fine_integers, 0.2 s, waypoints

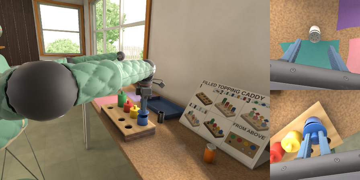R 829 -70 917, 0 0 -100, 0 -100 0, 18. L 738 699 909, 0 0 -100, 0 -100 0, 65. Base. Camera 676 -786 1235, 14 95 -29, 99 -13 5
82896,-7041,91735,31368,-3,-21,1848,73793,69872,90858,31401,-29,-13,6451,0,0,0

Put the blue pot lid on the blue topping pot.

82904,-6679,90775,31392,13,3,1060,73811,69837,90881,31398,-32,-12,6451,2,3,3
